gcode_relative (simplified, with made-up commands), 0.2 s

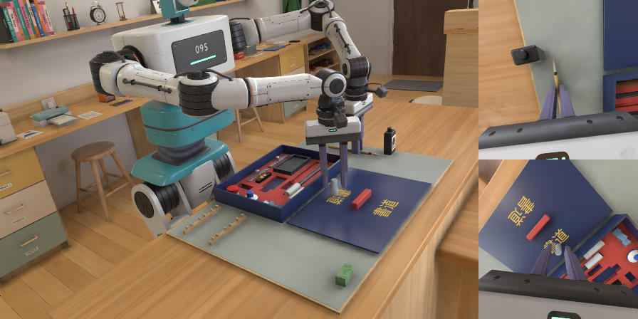R 540 17 52, 0 0 -100, -82 -57 0, 33. L 469 292 21, 0 0 -100, 0 -100 0, 9. Base. Camera 1000 -792 554, -64 66 -41, 75 65 -14

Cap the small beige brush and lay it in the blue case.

T1 G91 G1 X0.0 Y0.0 Z0.0 A0.0 B0.0 C0.0 S0.0
T2 G91 G1 X0.0 Y0.0 Z0.0 A0.0 B0.0 C0.0 S0.0
